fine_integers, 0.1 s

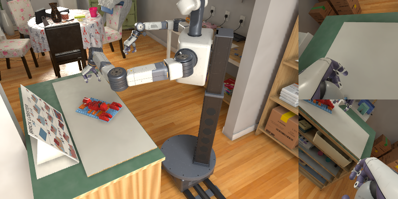R 562 -286 127, 0 0 -100, 64 77 0, 21, tips 17 22 107, 17 72 108, 6 44 74, -10 40 66, -21 39 60. L 669 143 113, -20 -10 -98, -97 -13 21, 53, tips 15 -1 124, 15 -93 125, 6 -44 75, -10 -40 66, -22 -39 60. Base. Camera -60 1284 888, 23 -78 -58, -96 -28 -1
56217,-28627,12667,-10697,-29532,-44,2080,1665,2183,10652,1662,7173,10782,621,4351,7399,-981,4031,6580,-2137,3903,5975,66850,14338,11319,22204,-19201,-1239,5251,1480,-66,12416,1482,-9268,12523,635,-4365,7451,-980,-3975,6591,-2159,-3910,5957,0,0,0

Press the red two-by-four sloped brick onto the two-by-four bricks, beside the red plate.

56230,-28626,12625,-10696,-29530,-25,2132,1669,2107,10659,1610,7211,10740,622,4365,7385,-989,4047,6535,-2115,3901,5979,67111,19308,11055,18661,-21764,-2146,5212,1495,-53,12500,1474,-9227,12571,632,-4366,7444,-985,-3988,6593,-2134,-3917,5949,-4,0,2
